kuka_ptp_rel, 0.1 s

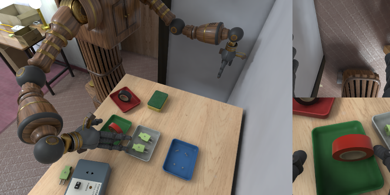R joints 10 68 67 121 -102 -11, 456 -531 845, 10 81 -57, 99 -9 5, 97, tips 0 -61 143, 23 103 128, 0 54 147, -23 103 128. L joints 48 0 54 0 -102 90, 699 237 699, 0 0 -100, 0 -100 0, 126, tips 0 76 145, 23 -74 147, 0 -74 147, -23 -74 147. Torso joints 594. Camera 789 -748 1433, -38 54 -75, 84 54 -3

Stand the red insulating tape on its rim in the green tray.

R: PTP_REL {A1 -0.06, A2 0.06, A3 0.06, A4 0.10, A5 0.04, A6 -0.04}
R: GRIP(86.5)
L: PTP_REL {A1 -0.14, A2 0.00, A3 0.42, A4 -0.01, A5 -0.23, A6 0.03}
